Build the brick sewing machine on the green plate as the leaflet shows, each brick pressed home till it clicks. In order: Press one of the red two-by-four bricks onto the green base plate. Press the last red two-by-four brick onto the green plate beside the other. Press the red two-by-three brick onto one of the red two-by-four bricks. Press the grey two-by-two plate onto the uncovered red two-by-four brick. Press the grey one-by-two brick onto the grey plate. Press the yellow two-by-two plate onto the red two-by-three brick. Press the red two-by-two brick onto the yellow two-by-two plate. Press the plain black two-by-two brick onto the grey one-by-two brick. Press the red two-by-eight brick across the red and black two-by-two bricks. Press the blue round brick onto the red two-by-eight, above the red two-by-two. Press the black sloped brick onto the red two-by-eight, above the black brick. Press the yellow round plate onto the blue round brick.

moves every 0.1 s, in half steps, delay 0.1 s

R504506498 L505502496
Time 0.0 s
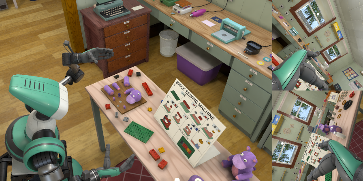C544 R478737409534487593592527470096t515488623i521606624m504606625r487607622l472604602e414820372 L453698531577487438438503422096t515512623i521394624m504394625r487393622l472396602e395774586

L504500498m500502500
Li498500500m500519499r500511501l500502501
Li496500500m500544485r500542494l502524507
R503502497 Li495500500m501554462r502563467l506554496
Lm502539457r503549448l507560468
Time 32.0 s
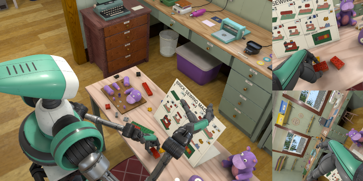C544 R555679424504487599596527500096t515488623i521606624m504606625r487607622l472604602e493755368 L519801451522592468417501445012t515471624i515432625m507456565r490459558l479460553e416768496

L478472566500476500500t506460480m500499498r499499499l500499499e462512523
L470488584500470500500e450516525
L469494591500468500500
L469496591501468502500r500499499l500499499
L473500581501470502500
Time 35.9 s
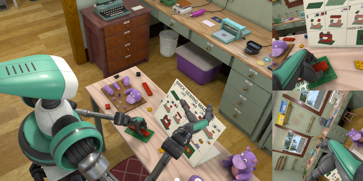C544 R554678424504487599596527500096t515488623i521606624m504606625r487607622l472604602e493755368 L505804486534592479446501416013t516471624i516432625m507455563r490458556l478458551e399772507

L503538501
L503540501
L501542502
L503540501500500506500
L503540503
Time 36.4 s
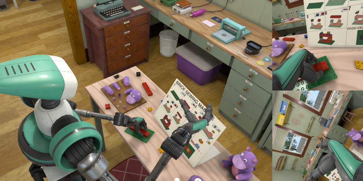C544 R554678424504487599596527500096t515488623i521606624m504606625r487607622l472604602e493755368 L505805486535591479446501416013t516471623i516432625m507455563r490457556l478458551e398772507

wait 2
Rr500499500
Ri501500500m501500500r500480501l501492504
Ri502500500m502500500r501448487l503463506
Ri502500500r502438457l507439486
Rr502461448l506448460
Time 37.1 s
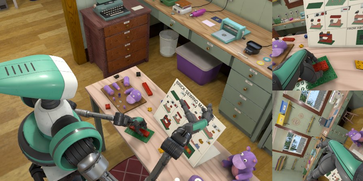C544 R554678424504487599596527500096t515488623i522605624m505606625r488592623l473598605e493755368 L505805486534592479446501416013t516471623i516432625m507455563r490457556l478458551e399772507

Rr502488463l504476456
Rr501499488l500497472
Rr500500498l500500492
Rr500500498l501500498 L506506504498500501500
Rr500501497l500500498
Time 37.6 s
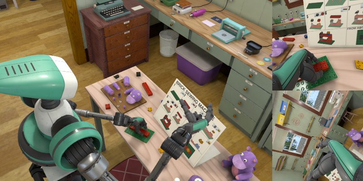C544 R554678424504487599596527500096t515488623i523606624m506606625r490540569l479539562e493755368 L505805486534592479446501416013t516471623i516432625m507455563r490457556l478458551e399772507

Rr500500498l500501498
Rr500500499
Rr500500499
L503502501500500500500
hold
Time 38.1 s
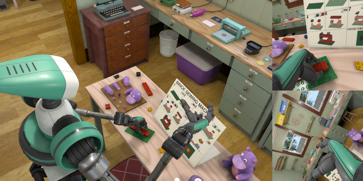C544 R555678424504487599596527500096t515488623i523606624m506606625r490540567l479539560e493755368 L506804487535591479446501416013t515471623i516431625m507455563r490457556l478458551e398772507

hold
hold
L503504501
R506508504498500501500t500505501i500492501m500495500 Lt503476492i504526492
R508522510492502501500t500510501i500486501m500489500 Lt500498500i500503500
R511540517487506501500t500511501i501486500m500488500 L503510501501500502500t500501500i499499500
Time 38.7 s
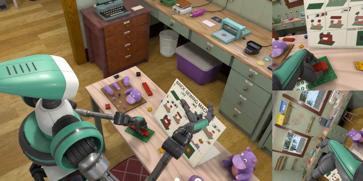C544 R555679424504487599596527500096t515489623i523603625m506605625r490540566l479539560e493755368 L506804487535591479446501416013t515471624i516431625m507455563r490457556l478458551e398772507

R515554524482508499500t500513500i501489500m500488500 L500520500502500504500t500501499i498498499
R517568530476510499500t500512500i500488500m500488500 L499522498500500506500t501501499i500498499
R521580535470512502500t500512500i500494500m500488500 L500508500t500502500i500498500
R520588537468512502500t500506500i500495500m500495500 L501494502t500512501i500492501m500501504r500501502l500501501
R512592534468512501500t500504500i500497500m501495500 L503478503t500514501i499488500m500502507r500500504l501502505
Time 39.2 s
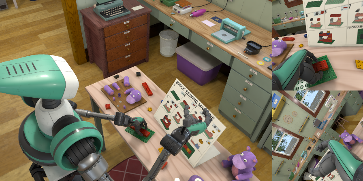C544 R558695430512507599596526487060t515509624i524582625m506585625r490540566l479539560e489757365 L505805486532592479446500416017t515474623i516428625m507455563r490457556l478458551e399772506

R503592527468514502500i500499500m500499500 L503466512502502499500t500509501i499492500m500502507r500501504l500502504
R491592521467514505500t501515498i499493499m500492498r500500498l500500498 L498462527506504500500i500499500m500500506r500503504l501502504
R484592518467514505500t500502500i500499500m500498500r499500500l500500499 L494464548509508501500i500503500m500499505r500502504l501502503
R480594515467512505500r500500501 L489472572513512501500r500501505l501501503e462484555
R480594515466512508500r500500501l500500501 L485478589515514500500e452478566
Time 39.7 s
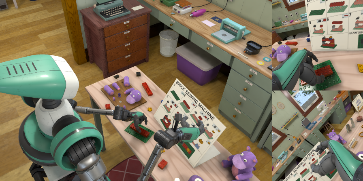C544 R558718436522533592593522470043t516519624i523577625m506578624r490540565l479539559e482759361 L504797490532593481444502417033t515486625i515419625m507457572r490460562l478461556e398771510

R481594517466514508500 L485480593516516497500l500500501e446476566
R481594517467514505500 L486478595516516497500l500500501e441472562
R480596515467512505500 L484478596516516497500e439466561
R478596514468512507500 L484478596518516497500l500499501
R475598513466514508500e481502486 L483478594518516497500
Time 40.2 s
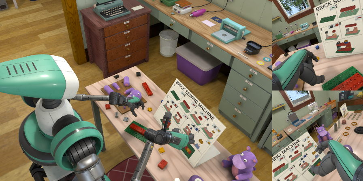C544 R551746438531563572587513452050t515514624i524579625m506579625r490540566l478539560e478760358 L499789517532594491432516428033t515486625i515420625m507456574r490460566l479462559e388763527

R471594508466514508500e481500486 L484478596516516496500
R461592499469512509500e473502483 L484478596516514496500
R452590494472512510500e468506481 L484480596516514496500
R448588489472512510500e466508482 L483478594516516496500
R451584488473512509500e467506484 L485478589515514494500
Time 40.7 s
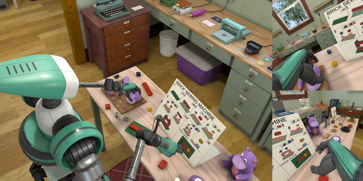C544 R543769438533581549580504441050t515514624i524579625m506579625r490540566l478539560e476762360 L494783540534594500425528440033t515486625i515420625m507456574r490460566l478461560e377751540

R457580490475510508500e470506485 L488484579513512495500
R465572493482508508500e471504484 L490488565509510496500
R477560497487506505500 L495492550507506497500
R488544498493502503500 L497496534506504498500
L501502517
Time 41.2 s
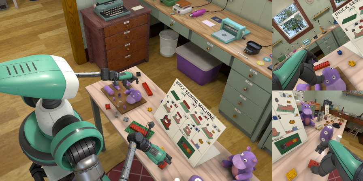C544 R530790434530591528575496434050t515514624i524579625m506579625r490540566l478539560e472765362 L490777560539592507420537453033t515486625i515420625m507456574r490460566l478461560e370741546

R503508501
hold
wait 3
R505506502 L503504507
R506508504
L503506507
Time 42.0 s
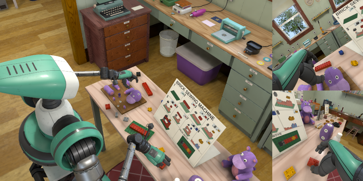C544 R529793434530592526574495433050t515514624i524579625m506579625r490540566l478539560e471765362 L490776562539592508419539455033t515486625i515420625m507456574r490460566l478461560e370741546

hold
hold
hold
R504520500498502501500
R504536500498504501500
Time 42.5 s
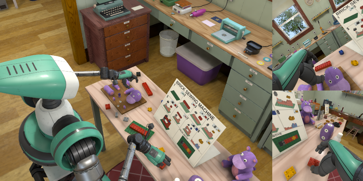C544 R530794434530592526574495433050t515514624i524579625m506579625r490540566l478539560e471765362 L490777563539592508419539455033t515486625i515420625m507456574r490460566l478461560e370741546

R504548500
R503552501
R503548501
R503536501
R503522501
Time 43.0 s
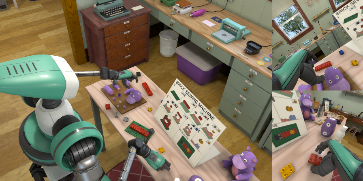C544 R530804434530592525573495432050t515514624i524579625m506579625r490540566l478539560e468767363 L490777563539592508419539455033t515486625i515420625m507456574r490460566l478461560e370741546

Re491488473
hold
hold
Rt500504500i500497500m500497500
Rt500506500i500495500m500495500
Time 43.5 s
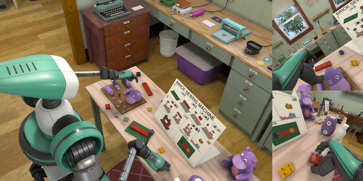C544 R530807434530592525573495432049t515514624i524579625m506579625r490540566l478539560e468767362 L490777563539592508419539455033t515486625i515420625m507456574r490460566l478461560e370741546

Ri500495500m500495500
Rt500504500i500495500m500495500
Rt500504500i500495500m500495500
Rt500504500i500495500m500495500
Rt500504500i500495500m500495500
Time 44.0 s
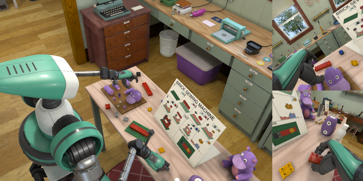C544 R530806434530592525573495432034t515522624i524570625m506571625r490540566l478539560e468767362 L490777563539592508419539455033t515486625i515420625m507456574r490460566l478461560e370741546

Rt500504500i500495500m500495500
Rt499500500i500495500m500495500
Rt500509498i499496499m500496498
Rt502527492i498489496m499490495r500500497l501500498
Rt505542482i497482493m499483491
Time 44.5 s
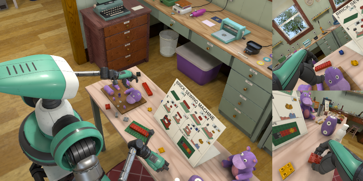C544 R530806434530592525573495432027t515523624i524566625m506566625r490540566l478539560e468767362 L490777563539592508419539455033t515486625i515420625m507456574r490460566l478461560e370741546

Rt505543480i498480492m499481491r500500497l501501497
Rt505543480i498478492m499479491r500500497
Rr500500497l501500498
Rt505542480r500500497l500500498
Rr500500497l500500498
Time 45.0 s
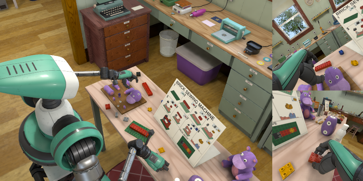C544 R530806434530592525573495432025t515526624i524566625m504566625r490540561l479540555e468767362 L490777563539592508419539455033t515486625i515420625m507456574r490460566l478461560e370741546

R503502503
R503486503r500501497l500501498
R504470505500498500500
R508464518500490500500
R514464533500482500500r500501499l500501498
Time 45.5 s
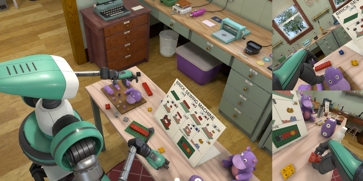C544 R530802435530592526574495433025t515526624i524566625m504566625r490541557l478541552e469766362 L490777563539592508419539455033t515486625i515420625m507456574r490460566l478461560e370741546

R520476548500472500500
R524490557500466500500e522484486
R526498561500464500500r499501499e525484487
R524500562500464500500e521484489
R516498558500462500500
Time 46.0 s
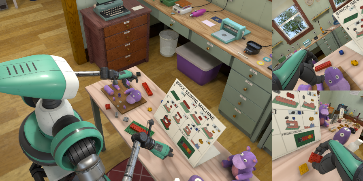C544 R535796448521592533590495457025t515526624i524566625m504566625r490542556l478542551e476765365 L490777563539592508419539455033t515486625i515420625m507456574r490460566l478461560e370741546

R509498553500462500500
R500500546502464499500 L502504506
R493500540503464501500
R490498539501462502500
R490498537500462500500
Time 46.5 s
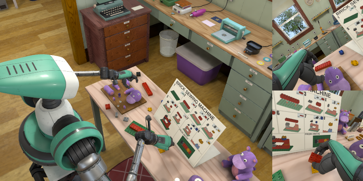C544 R534795461509592538599495490025t515526624i524566625m504566625r490542556l478542551e482762367 L489776563539592508419539455033t515486625i515420625m507456574r490460566l478461560e370740546

R490500537500464500500
R488498540500464500500
R488498540500464500500
R490498539500464500500e519474477
R490500539501464502500
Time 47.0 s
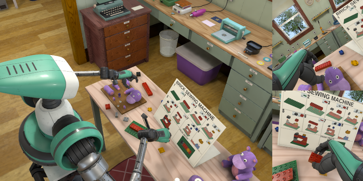C544 R530793471496592539597494524025t515526624i524566625m504566625r490542556l478542551e487759367 L490776563539592508419539455033t515486625i515420625m507456574r490460566l478461560e370740546

R490498539501464502500
R487500536500464500500t504542480i497477491r500501500
R482498534502462499500
R472498527500462500500
R463498520500464500500
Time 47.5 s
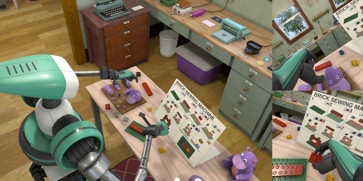C544 R524792481483592535583494555025t515526624i525566625m504566625r490543556l478542551e493755369 L490777563539592508419539455033t515486625i515420625m507456574r490460566l478461560e370740546

R457498516501464502500
R454500515501464502500
R461502514500468500500
R468506511500474500500
R476516510501480502500
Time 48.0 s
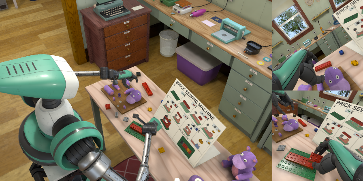C544 R513791484474592529564494577025t514526624i525566625m504566625r490543556l478542551e497752370 L490776563539592508419539455033t515486625i515420625m507456574r490460566l478461560e370740546

R486524508501486502500
R495520504
hold
hold
hold
R505514507498506501500
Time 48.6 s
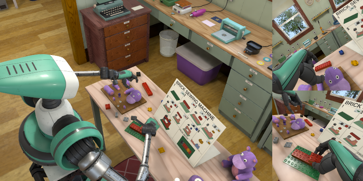C544 R508794485470592526555494583025t514526624i525566625m504566625r490543556l478542551e497752371 L490776563539592508419539455033t515486625i515420625m507456574r490460566l478461560e370740546

R507522510497512503500
R506528508497512503500
R506526504
R505522502
R503518503
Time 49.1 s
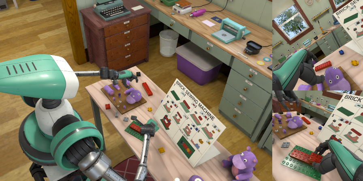C544 R508798486470592527561496579025t514526624i525566625m504566625r490543556l478542551e495754373 L490776563539592508419539455033t515486625i515420625m507456574r490460566l478461560e370740546

hold
R503510501
Ri496476491m501479490
hold
R503510501498500501500
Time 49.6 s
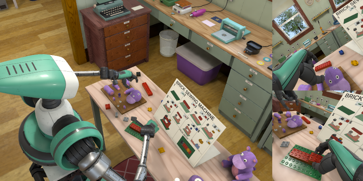C544 R508799486471592527561496579025t515526624i525565625m506566625r490543556l478542551e495755373 L489776563539592508419539455033t515486625i515420625m507456574r490460566l478461560e370740546

R503512501m499480491
R504516500
R504520500
R503524501
R503528501
